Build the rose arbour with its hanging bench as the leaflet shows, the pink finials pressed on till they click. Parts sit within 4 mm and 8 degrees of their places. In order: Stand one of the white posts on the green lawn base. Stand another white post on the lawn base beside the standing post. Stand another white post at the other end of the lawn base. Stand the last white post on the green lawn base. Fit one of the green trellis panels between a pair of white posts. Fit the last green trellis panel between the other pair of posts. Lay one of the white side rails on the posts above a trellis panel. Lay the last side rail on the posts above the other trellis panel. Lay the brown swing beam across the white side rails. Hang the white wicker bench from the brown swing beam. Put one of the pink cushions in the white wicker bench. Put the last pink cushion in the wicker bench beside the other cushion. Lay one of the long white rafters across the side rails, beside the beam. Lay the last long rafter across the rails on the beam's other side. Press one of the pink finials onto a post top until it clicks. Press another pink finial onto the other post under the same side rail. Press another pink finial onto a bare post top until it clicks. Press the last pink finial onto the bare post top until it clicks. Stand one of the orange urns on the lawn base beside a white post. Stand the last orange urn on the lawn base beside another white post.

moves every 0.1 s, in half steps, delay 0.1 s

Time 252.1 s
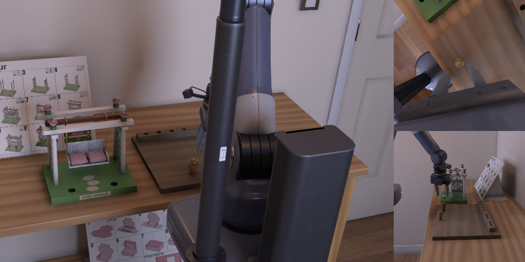C529 R522732629477597496490502600047e542601588

R498520498502498500500
R500504498
hold
hold
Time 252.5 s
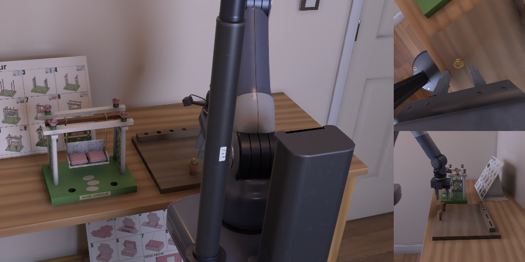C529 R522734629477597497489501599047e541602590

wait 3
R496516499
R492534500
R489548498500500502500
R487552499
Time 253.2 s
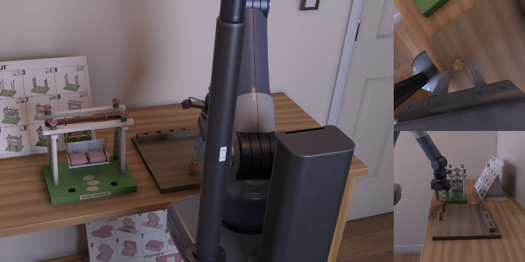C529 R521738629477597497489501599047e540604593

R489544498
R493530497
R498514498
hold
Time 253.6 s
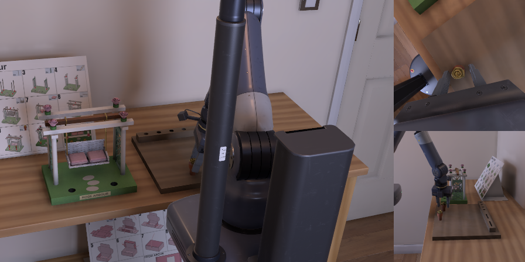C529 R518747628476597497489501599047e538610600

hold
R502498500500500500477
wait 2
R500498498
hold
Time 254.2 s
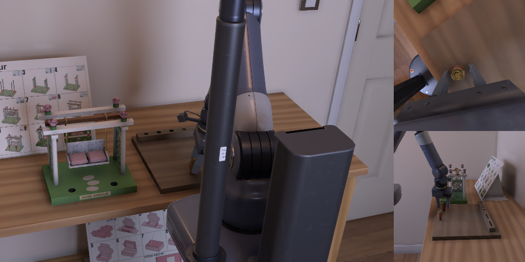C529 R518748628476597497489501599047e538611601

hold
hold
hold
hold
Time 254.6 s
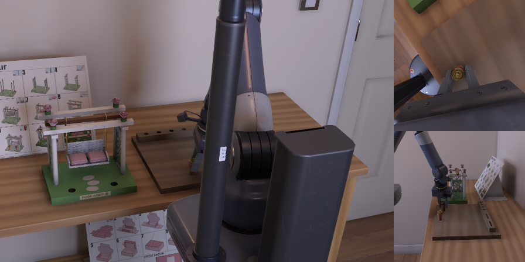C529 R518748628476597497489501599028e538611601

hold
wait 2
R500478500500506500500
R498452498500512500500
R488428492500524500500
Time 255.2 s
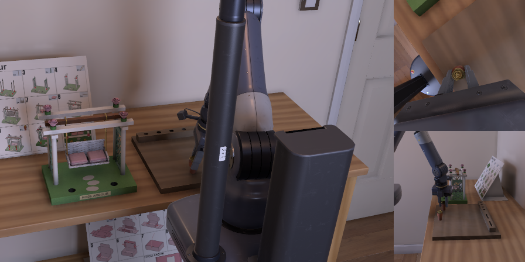C529 R518743628476597498494501600028e538607597

R475414487500534500500
R461416480500538500500
R449432474500538500500
R436446469498538502500
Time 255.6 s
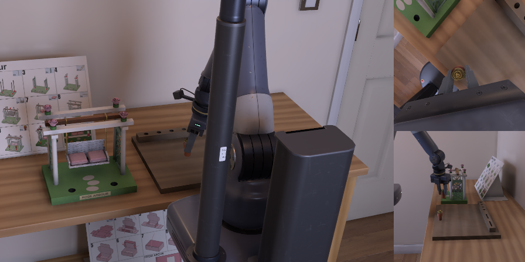C529 R510726625477597505521500598028e536596579

R427458467498538502500
R418468463500540500500
R411476460500540500500
R404484456498540502500
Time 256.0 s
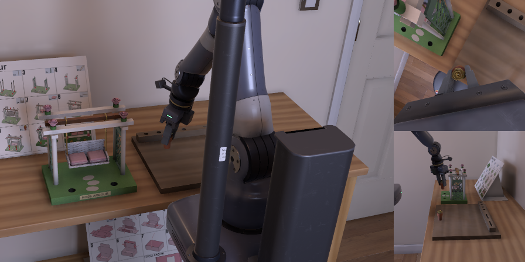C529 R492719617480597511548500588028e530592568

R404492456498538502500
R399500453498538502500
R402504454498536502500
R400510455498534502500
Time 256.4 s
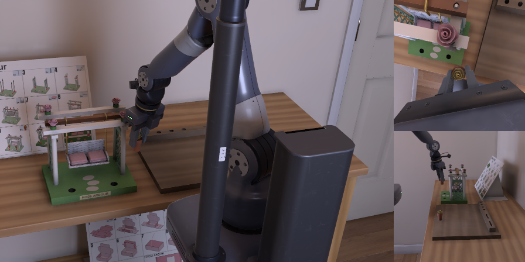C529 R473718609483597516568500574028e523593564

R402514456500534502500
R403522458500534500500
R406530464498532500500
R407544469498530502500
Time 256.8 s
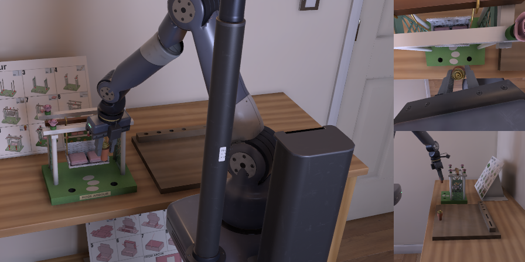C529 R451723600488597520584499555028e508598562

R414558474500528502500
R433572486500522502500
R452578498498516502500
R473564506
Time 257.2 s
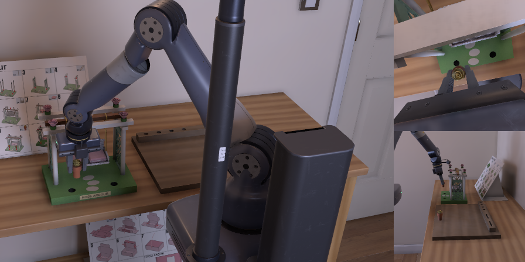C529 R433739596492597522593500537028e487614563

R489542507500502502500
R499520504
hold
hold
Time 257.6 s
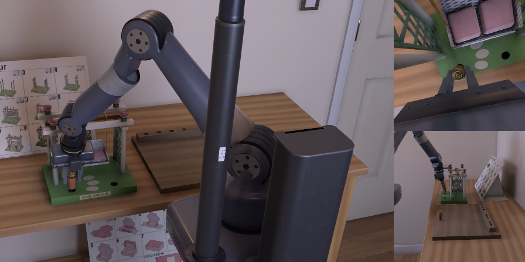C529 R431745597491597522593500536028e483618565

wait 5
R502504502
R502510502
R502514500
R502514500
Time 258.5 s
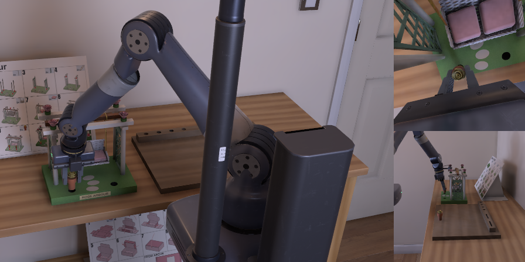C529 R431746597491597522593500536028e483619565

R502516500
R502520500
R502518500
R502512500
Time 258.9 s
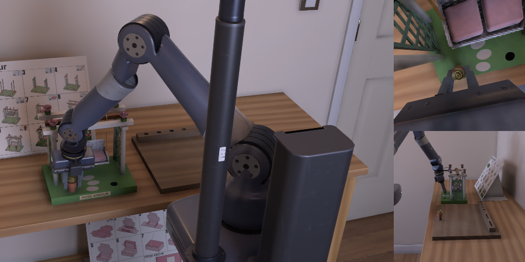C529 R431751597491597522593500536028e481622566

hold
hold
hold
R502498500500500500513
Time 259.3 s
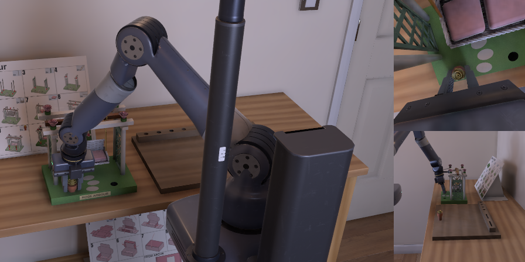C529 R431752597491597522593500536028e480623566

hold
hold
hold
hold
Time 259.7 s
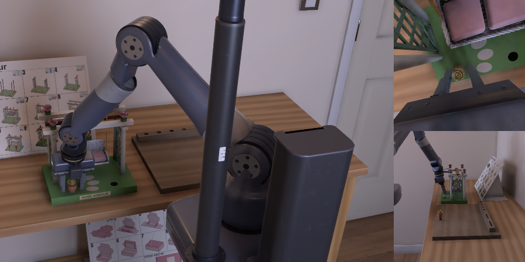C529 R431752597491597522593500536041e480623566

hold
R505474495
R512448489
R528428488500490500500
R546424494500478500505
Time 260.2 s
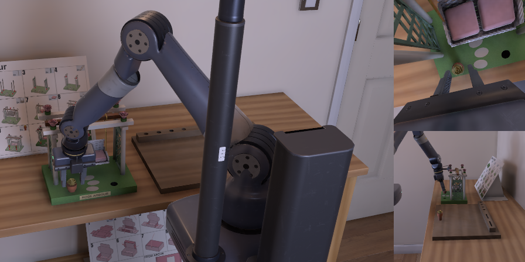C529 R433745595491597522593500537041e483619565

R569434507500472500500
R588456519500472500500
R598472527500474500500
R597486532500476498500
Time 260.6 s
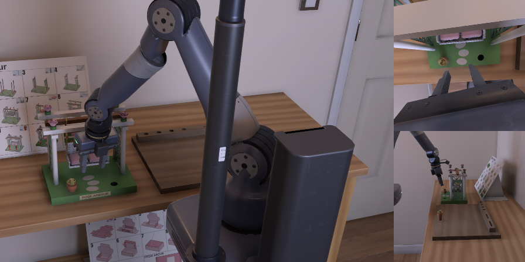C529 R451732598486597519582501557046e501603565

R598494536500476498500
R600498537500478500500
R600502537502478500500
R600504535502478498500
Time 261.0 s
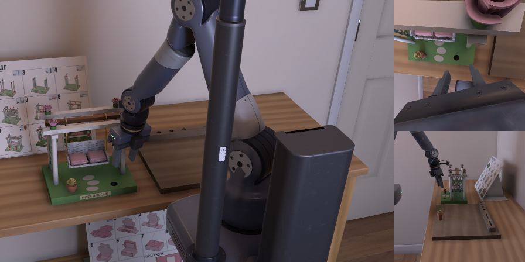C529 R472731606483597516572501570046e513599570

R600504535500478498500
R600504537500478500500
R600504537502478500500
R600504537502478498500
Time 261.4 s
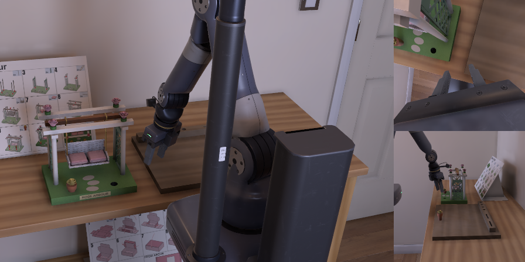C529 R491732613481597514561501579046e521597575

R598504538502476498500
R598504536500476500500
R602504537500478500500
R600504537502478498500
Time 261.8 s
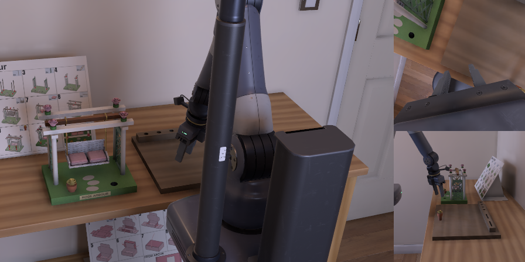C529 R515733621478597510546502589046e537598583

R598504536502478498500
R600504535502478498500
R598504536500478498500
R596502536500478498500
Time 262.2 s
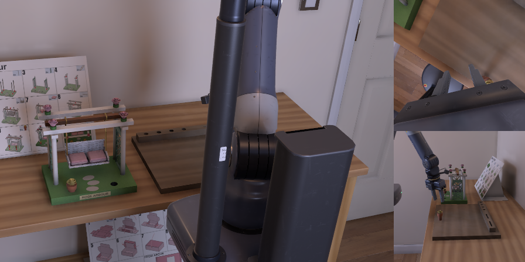C529 R536734629477597506531501595046e549600588

R594502534500480498500
R585502530502482498500
R564502523502486498500
R542502513500490498500
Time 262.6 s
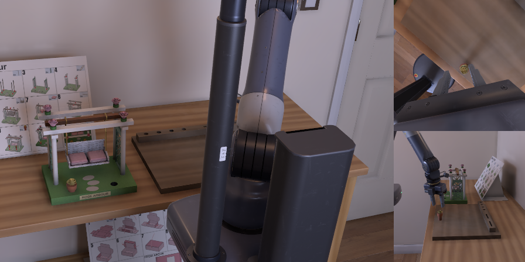C529 R553734635477597504519501598046e558602591

R518500506
R504500501
hold
hold
hold
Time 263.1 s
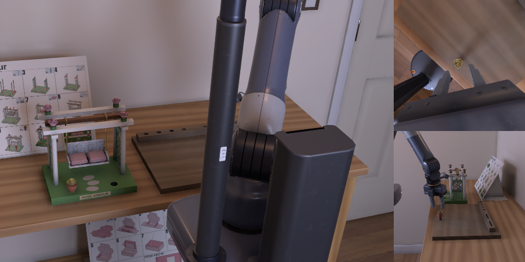C529 R556735636477597503516501599046e561604592

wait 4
R496514501
R490532500500500502500
R486548501
R486552501
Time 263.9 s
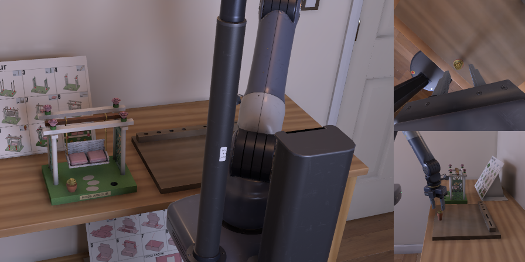C529 R555739636476597503516501599046e561608597

R488544501
R492528500502500500500
R498514498
hold
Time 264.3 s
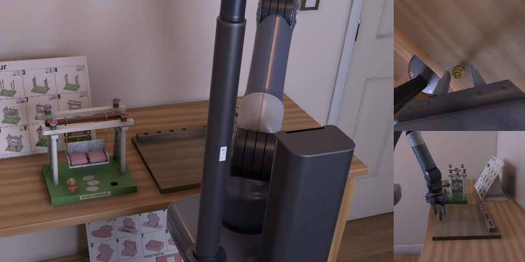C529 R553747637476597503516501599046e560612601

R500500500
R500498500500500500477
hold
hold
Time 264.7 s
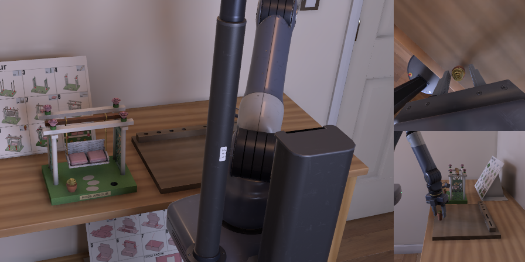C529 R553748637476597503516501599046e560612602

hold
hold
hold
hold
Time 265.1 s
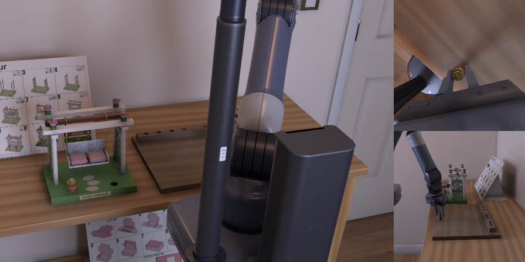C529 R553748637476597503516501599029e560612602

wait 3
R498480498500504500500
R493456497500510500500
R477434491500520500500
R457426483500530500500
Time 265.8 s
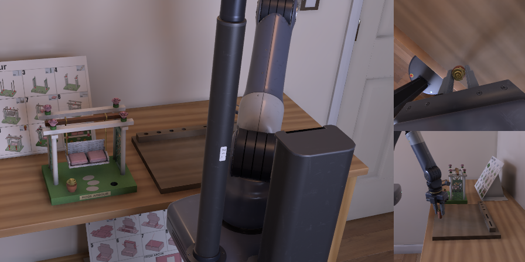C529 R552744637477597504519501598028e559609599

R433438476500534500500
R416456472500536502500
R405476468500536502500
R402488466500534502500
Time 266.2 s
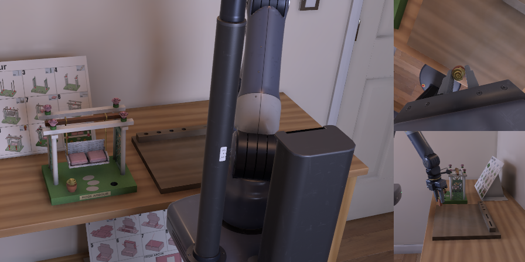C529 R536730632479597511546500589028e547597583

R400498465498532502500
R400506465498530502500
R398512465500528502500
R402514466500526502500
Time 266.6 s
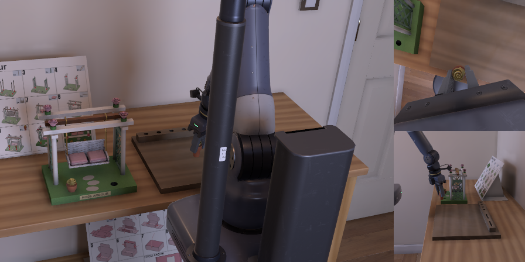C529 R517730625482597515563500577028e537596580

R402516466498526502500
R400518467498528500500
R400518465500528500500
R402516464500526502500
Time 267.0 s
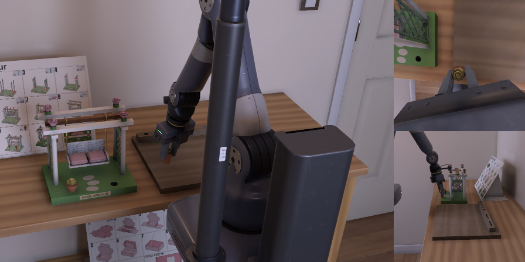C529 R492734617486597519579499562028e519599577

R402516466498528502500
R404518466498528502500
R411522470500526502500
R419526475500522502500
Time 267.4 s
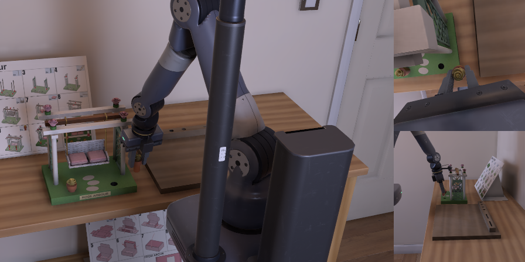C529 R474738611489597521588500547028e508603574

R444528486498516500500
R470526494498508500500
R491514498500504502500
R500504500
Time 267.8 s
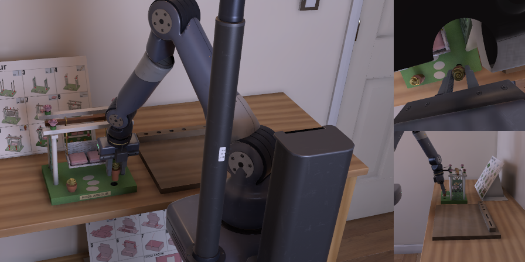C529 R461744608492597522593499537028e497610574

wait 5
R504498499
hold
hold
hold
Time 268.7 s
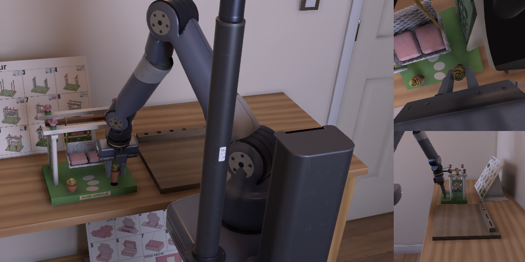C529 R461744608491597522593500536028e497610574

R502498500
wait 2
R502504500
R502508500
R502512500
R502514500
R502518500
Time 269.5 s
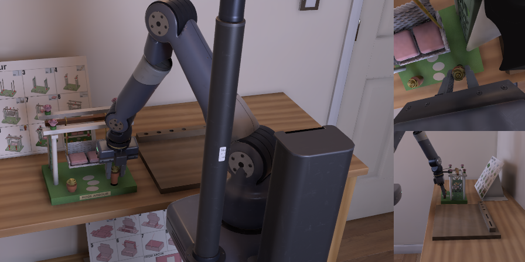C529 R461746608492597522593500536028e496611574

R502520500
R502516500
R502512500
hold
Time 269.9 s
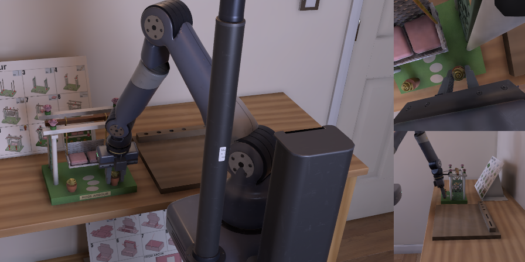C529 R461751607491597522593500536028e493615576

hold
R502498500
hold
R502498500500500500514
hold
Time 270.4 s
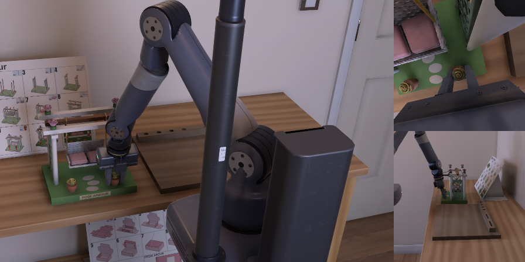C529 R461751607491597522593500536028e493615576

hold
hold
hold
hold
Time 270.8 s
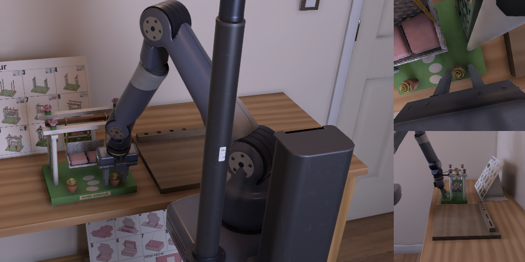C529 R461751607492597522593500536042e493615576

R503482495
R506462490
R507440486
R508426482
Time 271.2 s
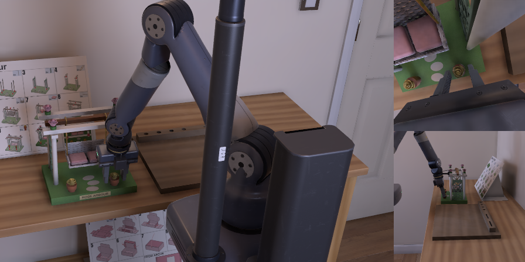C529 R461747607492597522593500536042e495612574

R510424479500498500500
R510428481
R507444486
R504462491
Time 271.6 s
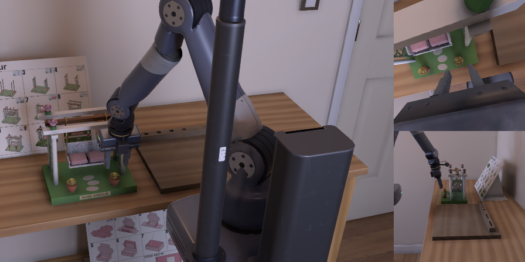C529 R462730602491597523593500537042e507600565

R503482495
hold
hold
hold
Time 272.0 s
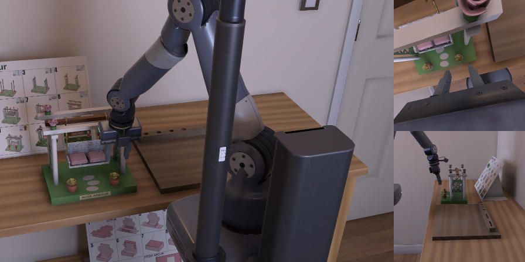C529 R462727601491597522593500537042e509599563

hold
hold
hold
hold
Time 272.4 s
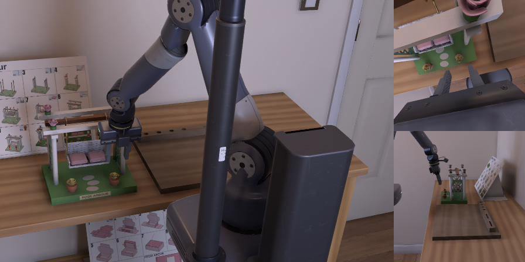C529 R462727602491597522593500537042e508599563

hold
hold
hold
hold
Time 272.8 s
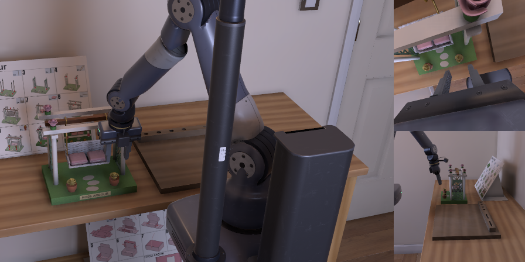C529 R462727602491597522593500537042e508599563

done
